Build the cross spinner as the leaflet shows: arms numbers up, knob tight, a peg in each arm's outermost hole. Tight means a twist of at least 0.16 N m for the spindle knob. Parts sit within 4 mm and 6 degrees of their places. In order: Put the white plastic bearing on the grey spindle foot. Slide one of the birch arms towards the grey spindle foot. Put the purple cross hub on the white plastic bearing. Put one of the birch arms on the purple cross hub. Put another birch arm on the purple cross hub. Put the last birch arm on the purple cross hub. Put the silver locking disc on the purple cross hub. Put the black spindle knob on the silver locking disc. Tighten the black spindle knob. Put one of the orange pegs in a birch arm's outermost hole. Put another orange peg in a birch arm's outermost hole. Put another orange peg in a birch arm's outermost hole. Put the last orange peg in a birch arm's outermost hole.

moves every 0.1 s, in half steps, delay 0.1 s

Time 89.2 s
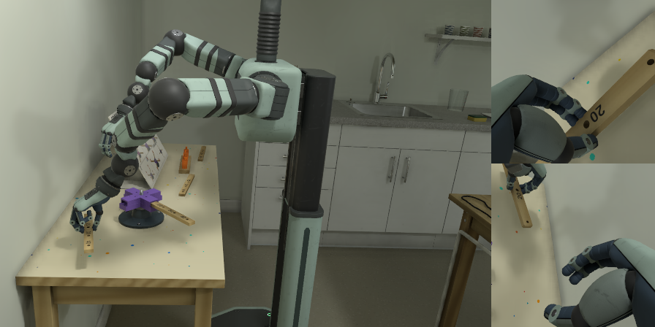C518 R402608583500600500434500425034t512516604i520562605m506562605r491533555e437526661 L402640520500600500593500536016t512477604i519448605m506447605r492464547e459545492

hold
hold
hold
hold
L502492500500502500500
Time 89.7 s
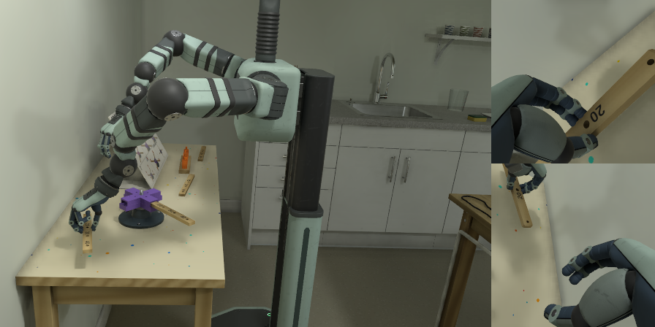C518 R401609583500600500434500425034t512516604i520562605m506562605r491533555e436526661 L401641520500600500593500536016t512477604i519448605m506447605r492464547e459545492

L500466502500514500500
L502434502500530500500t501477492i500510496
L504408502500542500500
L503396508500550500500
L497402530500556500500e539464476
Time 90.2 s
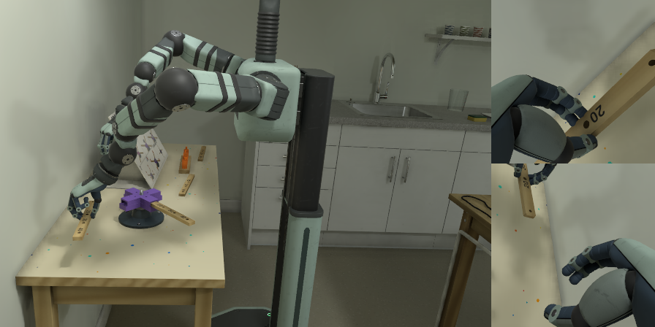C518 R401609583500600500434500425034t512516604i520562605m506562605r491533555e436526661 L401628520500600500598500517016t511477604i521448605m506447605r492464547e466537486

L490424551500560498500e515476496
L486476569500560498500
L483528575500560500500t504476492i498509498m498512495
L492574551500556500500
L498596522500550500500
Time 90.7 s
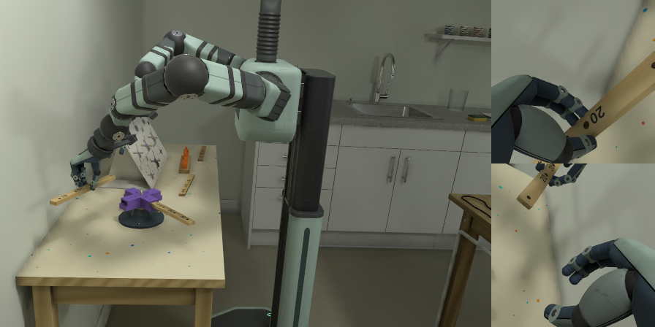C518 R401609583500600500434500425034t512516604i520562605m506562605r491533555e436527661 L398616534500600500593500463016t511477604i521449605m506447605r492464547e468533486

L504588502500534500500t503478492i497510496m500511495
L504568498502518502500t502480493i498510496
L504538500t502481494i498509497m500510496
L504512502500502500500
Lt502481493
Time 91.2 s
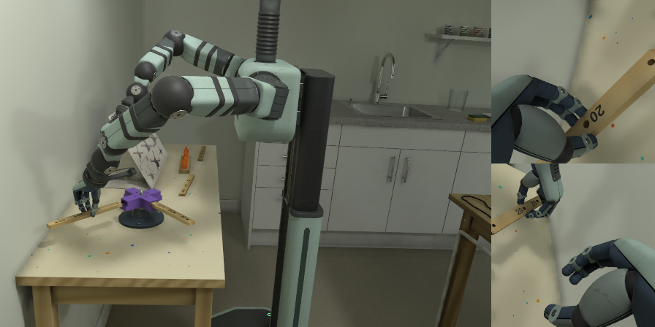C518 R401609583500600500434500425034t512516604i520562605m506562605r491533555e436526661 L397636536500600501579501439016t512476604i521448606m505447605r492464547e462544489

hold
hold
Lt503479493i498511496m500511495
L502498502t503477492i498512496m500512495
Lt503476491m499513494
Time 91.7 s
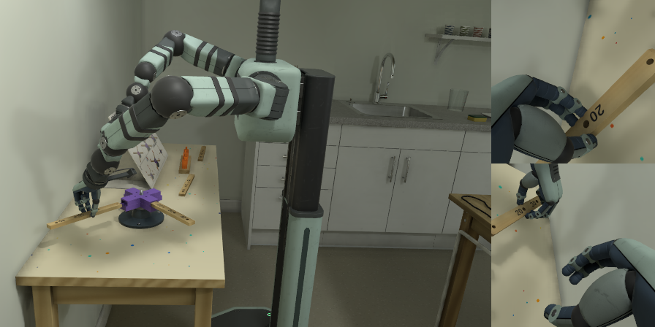C518 R401609583500600500434500425034t512516604i520562605m506562605r491533555e436527661 L397636537500600500579500439016t512476604i520448606m505447605r492464547e462544489

hold
Lt503477491m499512494
hold
hold
L509490509500502502500
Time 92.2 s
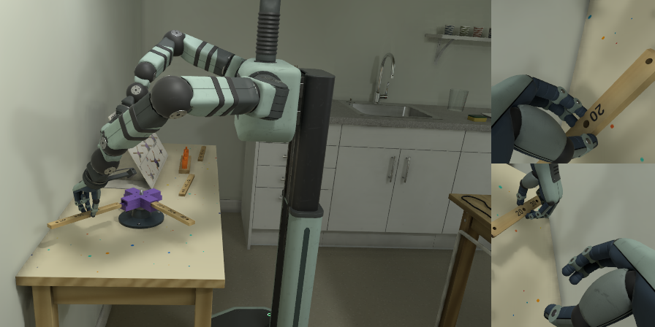C518 R401609583500600500434500425034t512516604i520562605m506562605r491533555e436527661 L397636537500600500579500439016t513476604i520448606m505447605r492464547e462544489

L514486516502504504500
L511492513
L505502507
L504506504
L504506504
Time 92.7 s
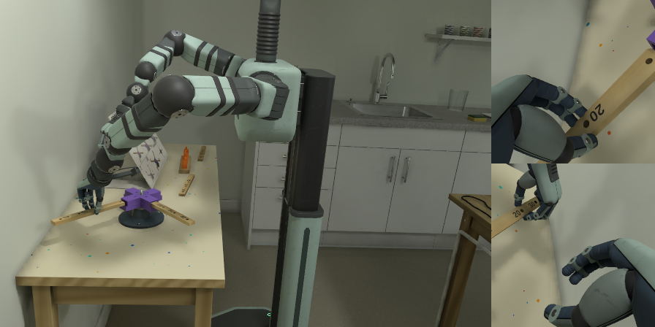C518 R401609583500600500434500425034t512516604i520562605m506562605r491533555e436527661 L399635539498600501578502437016t513476604i520448606m505447605r492464547e462543489

L506502505
L507500507t502477492m500511495
L509496509
L511496511e498506502
Le498506502
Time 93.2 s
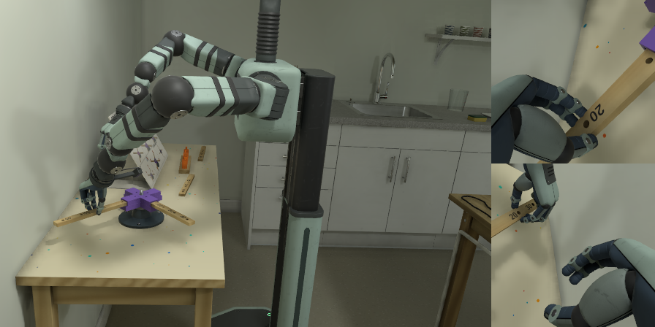C518 R401609583500600500434500425034t512516604i520562605m506562605r491533555e436527661 L400636541498600501578502437016t512477604i520448606m505447605r492464547e462543489

Lt501478492i498511496
hold
Lt501479493m499510496
hold
hold
L511498507500498502500
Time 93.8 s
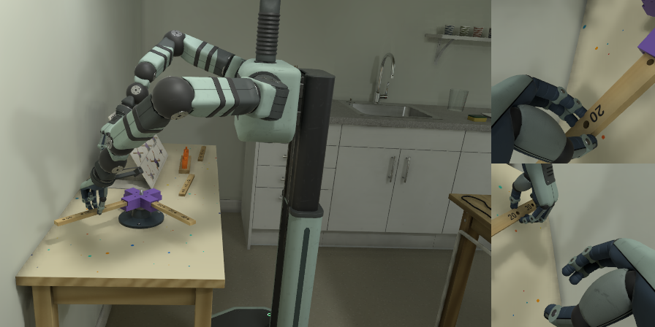C518 R401609583500600500434500425034t512516604i520562605m506562605r491533555e436527661 L401636541498600501578502437016t512477604i520448606m505447605r492464547e462544488

L519498514500494502500
L524498521
L525496525500498500500t503478492
L523496527
L519498524
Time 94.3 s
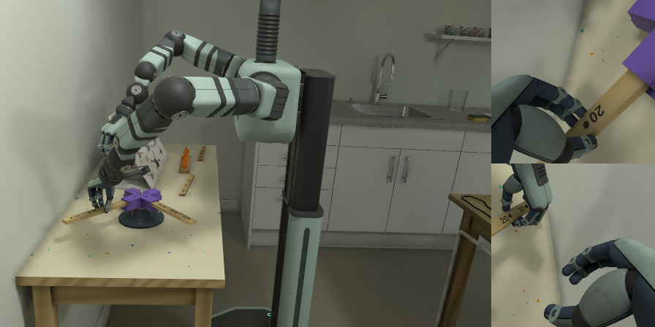C518 R401609583500600500434500425034t512516604i520562605m506562605r491533555e436527661 L405636545498600501580503440016t512477604i520448606m504447605r492464547e463544488

L516498518t503477492m500511495
L515498514
L507498509
hold
hold
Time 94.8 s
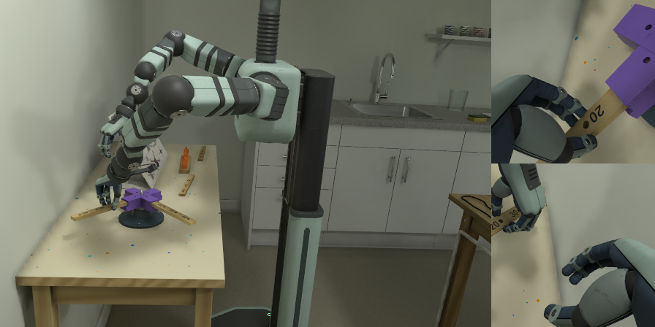C518 R401609583500600500434500425034t512516604i520562605m506562605r491533555e436527661 L408636549498600501580502440016t512477604i520448606m505447605r492464547e462543489

hold
R512500532t500499500i500502500m499502500 Lt501488497i499506498m500506498
R523502563 Lt501500500i500501500m500501500
R530502588 Lt500501500i500499500m500499500
R533502600
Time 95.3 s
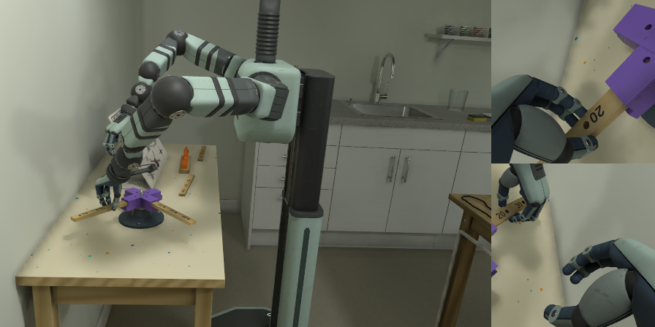C518 R404610592500600500434500425036t512515604i520564605m505564605r491533555e438526668 L408636549498600501580502440019t512478604i520447606m505447605r492464547e462543489

R535504603 Lt500500499i500499500m500499500
R535504599 Li500499500m500499500
R533504598500500500500e562524596 L502498500t500504500i500495500m500495500
R533504600500502500500 L502494500t501508501i500491500m500492500r500501504
R535504603500508500500 L502478500t501506501e504494496
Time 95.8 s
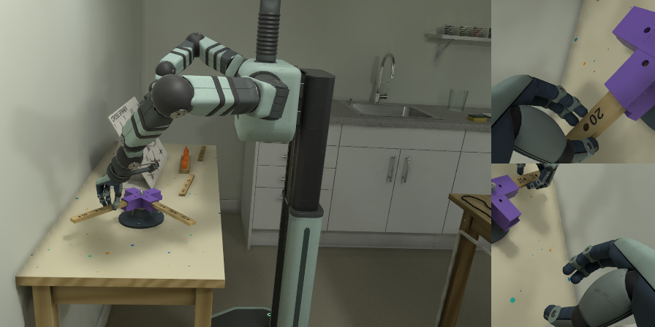C518 R413611620500600500434500425037t512515604i520564605m505564605r491533555e452529693 L409635549498600501580502440025t511481604i520444606m505443605r492464547e462543489

R535502601500514500500 L502464500t501502500r500501505
R535500601502520500500 L502456498498500498500r500501505
R533500600502524500500 L502458500498500496500
R533500600500526500500 L500474500
R533500598500530500500
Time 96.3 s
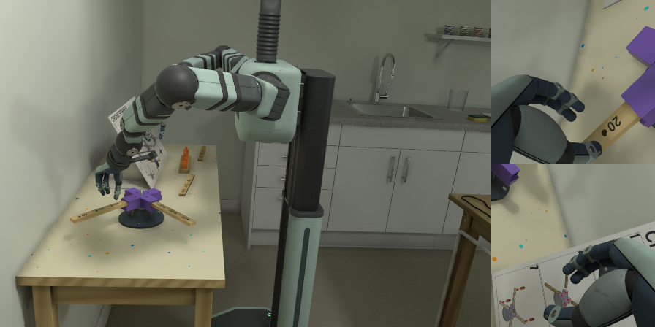C518 R421611648499600500422500437037t512515604i520564605m505564605r491533555e478540715 L409626550499600500580501440034t512484604i520437606m505437605r492466555e464538488

R533500598500534500500 Lr500500501
R533500598500534498500e596584505
R533500602502536498500
R535500603502536500500
R535500601502536500500e572542482
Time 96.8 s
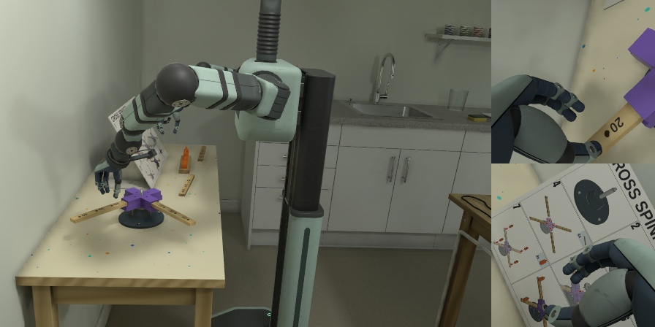C518 R430612675500600499407499465037t512515604i520564605m505564605r491533555e507564719 L409626550500600500580500440034t512484604i520437606m505437605r492466556e464537488

R533500602500536498500e566516485
R533504602500534498500e564498487
R533510600502528500500e558502484
R533518598502522500500
R531528596500516500500
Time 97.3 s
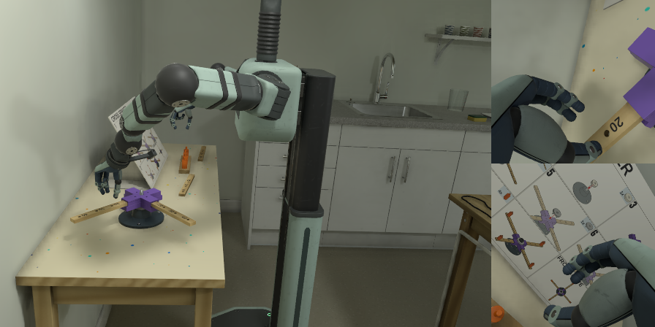C518 R439614703500600500400500493037t512515604i520564605m505564605r491533555e526570714 L409626550500600500580500440034t512484604i520437606m505437605r492466556e463537488

R530536592
R528542590502504500500
R528544590
R530544588
R530546588e492502503
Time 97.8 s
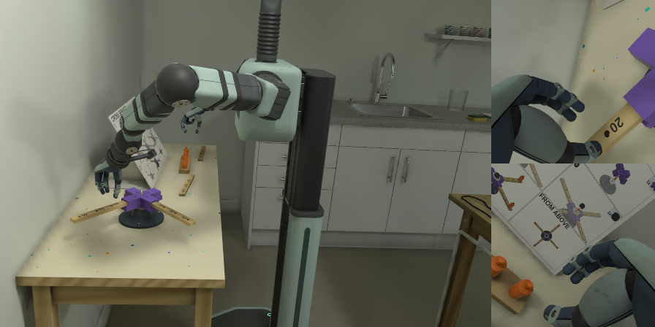C518 R447625729500600500400500499037t512515604i520564605m505564605r491533555e533573711 L409626550500600500580500440034t512484604i520437606m505437605r492466556e464537488

R528546588500500502500e481500508
R526548586e474492513
R525550579e466492516
R521552561e464500514
R514546536
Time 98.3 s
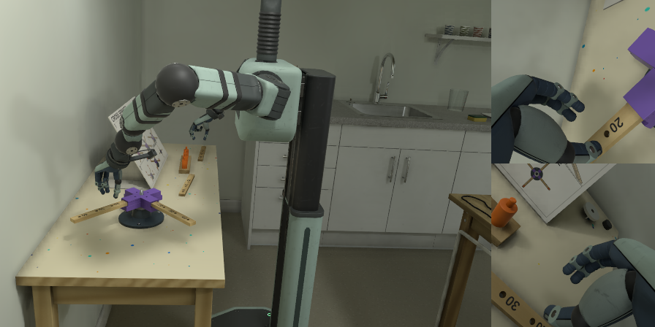C518 R454639752500600499400500499037t512515604i520564605m505564605r491533555e528572713 L409626550500600500580500440034t512484604i520437606m505437605r492466556e463537488

R508526515
R504506502
hold
hold
hold
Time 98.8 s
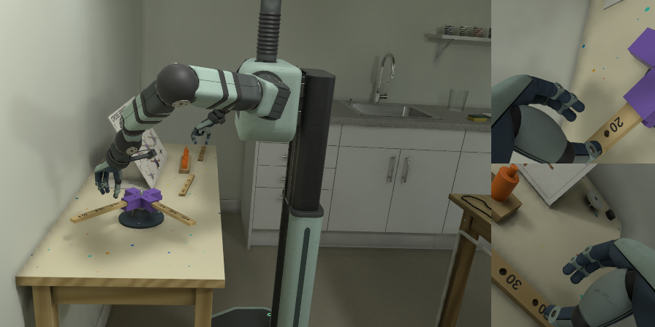C518 R456644755500600500400500499037t512515604i520564605m505564605r491533555e524572714 L409626550500600500580500440034t512484604i520437606m505437605r492466556e464537488

hold
R500498498
R500498496
R500498496
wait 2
R510510503
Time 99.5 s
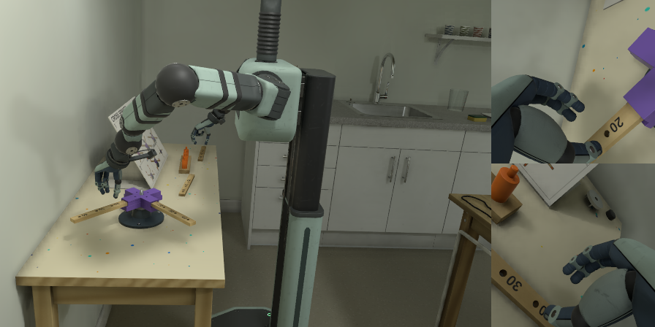C518 R455644755500600500400500499037t512515604i520564605m505564605r491533555e525572714 L409626550500600500580500440034t512484604i520437606m505437605r492466556e464537488

R517524510
R513532508 L502500498
R506534501
R502532498
R502526498
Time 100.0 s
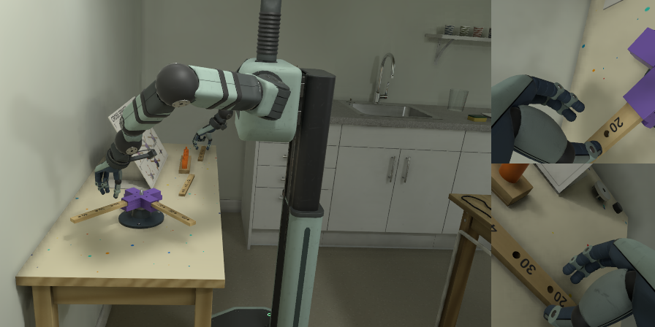C518 R458651756500600500400500499037t512515604i520564605m505564605r491533555e523574714 L409626550500600500580500440034t512484604i520437606m505437605r492466556e464537488

R502512498
R502502498
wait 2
Rt500503500i500496500m500496500
Rt500507500i500493500m500493500
Rt500510500i500490500m500490500
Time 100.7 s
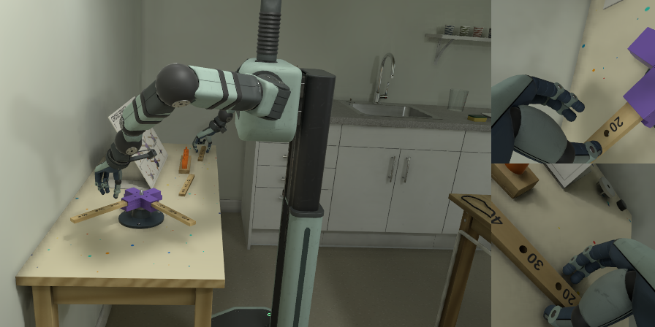C518 R458654756500600500400500499036t512515604i520564605m505564605r491533555e521575714 L409626550500600500580500440034t512484604i520437606m505437605r492466556e463537488

Rt500511500i500492500m500495500
Rt500509500m500495500
Rt500504500i500496500m500495500
Rt501509497i499494498m500495498r500500499
Rt502521492i498489496m500491495r500500498
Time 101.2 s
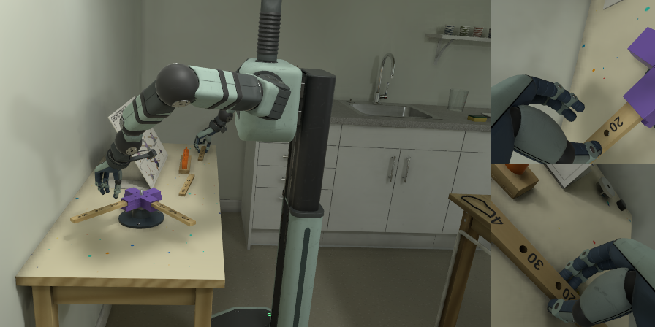C518 R458654756500600500400500499019t512522605i520554606m505554606r491533555e521575714 L409626549500600500580500440034t512484604i520437606m505437605r492466556e463537488

Rt504529487i498486494m500488493r500500497
Rt504529488 L502498498
R500494498t504529488i498485495m499487495r500500498
R500484498r500500498
R502470498m499486494r500500498
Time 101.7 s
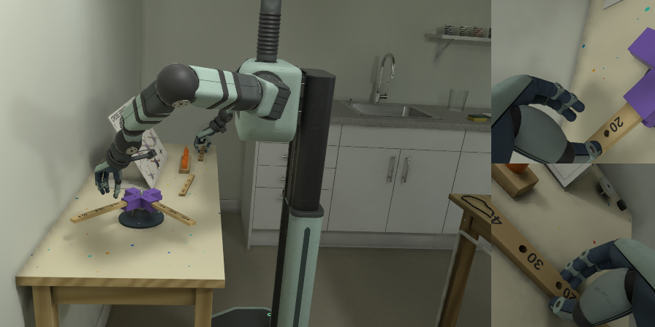C518 R458654756500600500400500499016t513524604i520553605m506553604r491534552e521575714 L409626550500600500580500440034t512484604i520437606m505437605r492466556e464537488

R504458498
R504460498t503526489i498486494m499488494r500501498
Rt503525490i498487495m499488495r500501498
R502494498t503524491m499489495r500501498
Rr500501498
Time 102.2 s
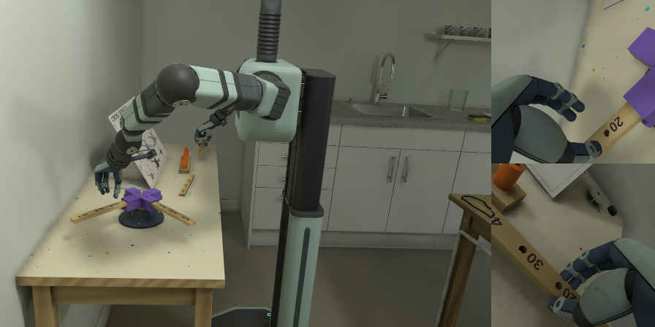C518 R458646757500600500400500499016t513524604i519553605m505553605r491534549e524572715 L409626549500600500580500440034t512484604i520437606m505437605r492466556e464537488

hold
R502480496500492500500r500501499e496496502
R504448496500480500500
R502426478500464500500
R500422448500450500500
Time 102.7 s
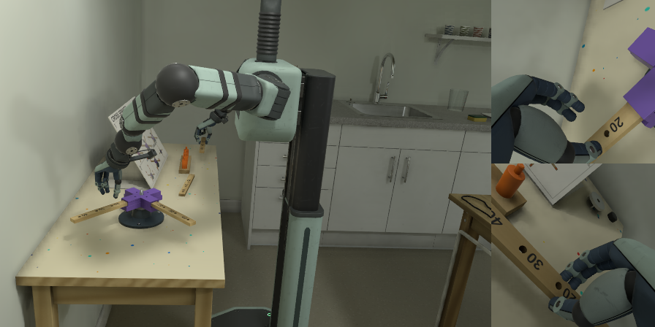C518 R458641756500600500400500492016t513524604i519553605m505553605r491536547e524569715 L409626550500600500580500440034t512484604i520437606m505437605r492466556e464537488

R499434419502444500500
R499456401502446500500
R500474391500448500500
R501488387500452500500e514488498
R499496387500454500500e508492499
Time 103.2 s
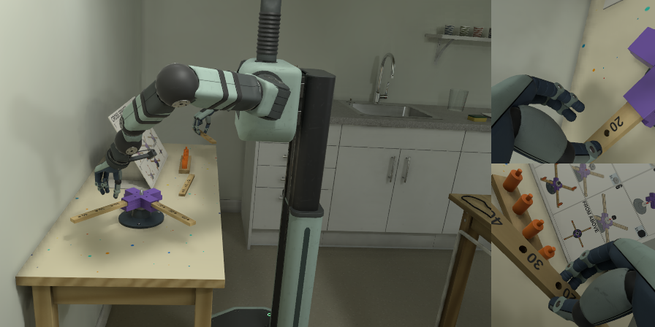C518 R457627735500600501415500447016t513524604i519553605m505553605r491536547e527561716 L409626549500600500580500440034t512484604i520437606m505437605r492466556e464537488

R499498387498456500500
R497498387498456500500
R499498387500456500500
R499498387500456500500
R499498389500456500500
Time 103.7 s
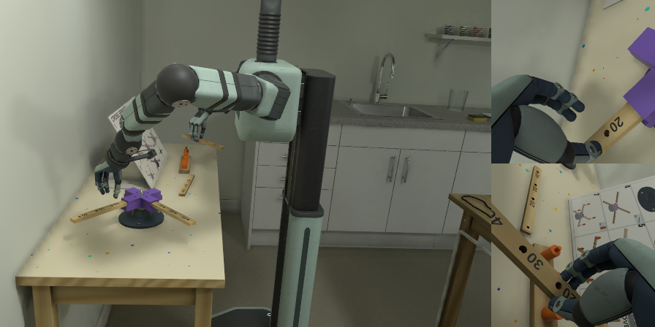C518 R456627704500600500445500416016t513524604i519553605m505553605r491536547e527560717 L409626549500600500580500440034t512484604i520437606m505437605r492466556e464537488

R497498389500456502500
R499498389500456500500
R499498389500456500500t502524490
R497498389500456500500
R497498387500456500500
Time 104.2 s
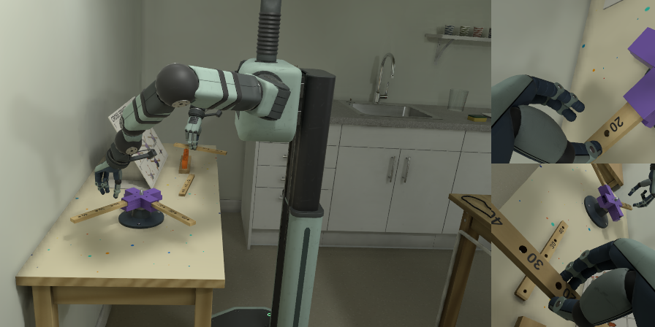C518 R454627674500600501484501401016t513524604i519553605m505553605r491536547e513557720 L409626549500600500580500440034t512484604i520437606m505437605r492466556e464537488

R499498389498456500500
R498496391498458500500
R498498391500458500500t502525490i499487495
R499498389500456502500
R497498389500456502500
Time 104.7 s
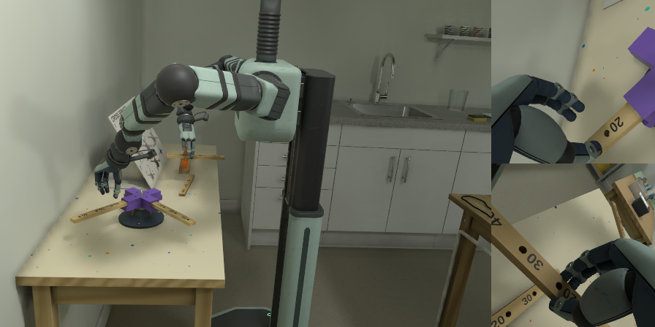C518 R453627644501600500525500403016t512524604i519553605m505553605r491536547e479548716 L409626549500600500580500440034t512484604i520437606m505437605r492466556e464537488

R497498389500456500500
R497498389500456500500
R497500389500456500500
R499502389500456500500
R500516411498462500500t504525491m499488495
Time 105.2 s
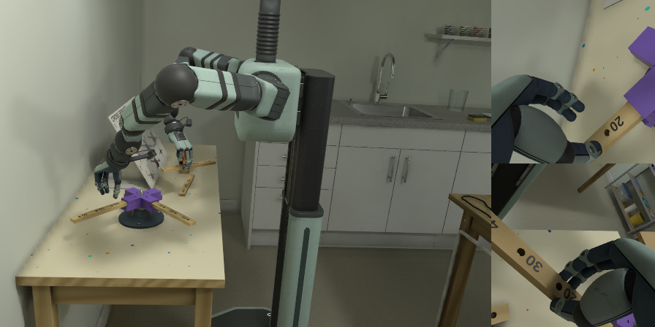C518 R452627613500600501563500422016t511524604i520552605m505553605r491536547e444542688 L408626549500600500580500440034t512484604i520437606m505437605r492466556e464537488

R501540454498476500500
R501542488
R502520502500498502500
R502504504
hold
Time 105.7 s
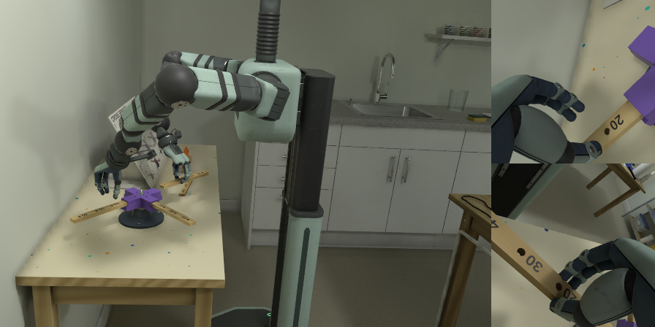C518 R452634600500600500577500436016t511524604i520552605m505553605r491536547e435545670 L409626549500600500580500440034t512484604i520437606m505437605r492466556e464537488

Rt505524490i498488496
hold
hold
R502498504
hold
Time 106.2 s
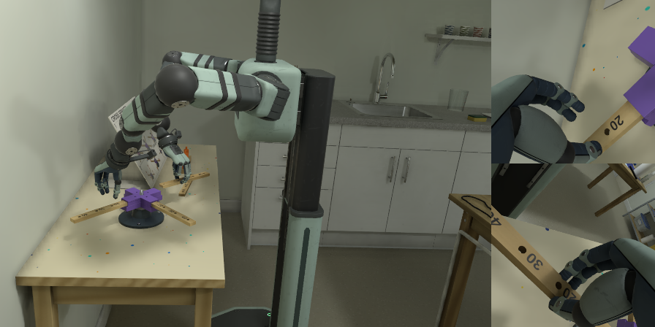C518 R452634600500600500577500436016t513524604i520553605m505553605r491536547e435545670 L409626549500600500580500440034t512484604i520437606m505437605r492466556e464537488

hold
hold
R499504494500498496500
R493508489501498494500
R493508489503498494500
